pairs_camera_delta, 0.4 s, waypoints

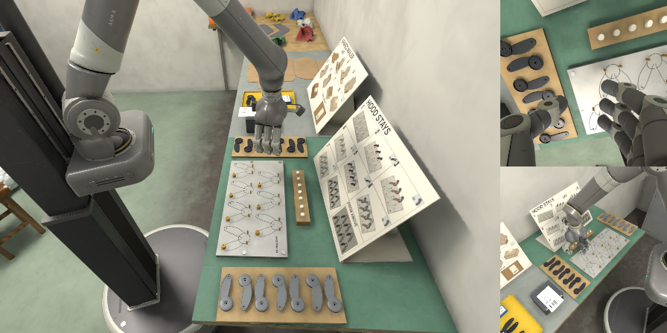R 76 -82 907, 7 73 68, -35 66 -67, 46, tips 0 -36 176, 30 34 178, 0 34 178, -30 34 178. Base. Camera 1485, -6 -73 -68

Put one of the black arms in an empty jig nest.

position x=-22 y=-9 z=+21 rotation rx=-1.2 ry=-13.5 rz=-12.1 grip=+1 thumb thumb_x=+0 thumb_y=+0 thumb_z=+0 index index_x=+0 index_y=+0 index_z=+0 middle middle_x=+0 middle_y=-1 middle_z=+0 ring ring_x=+0 ring_y=-1 ring_z=+0 | base forward=+0 left=+0 turn_left=-0.1
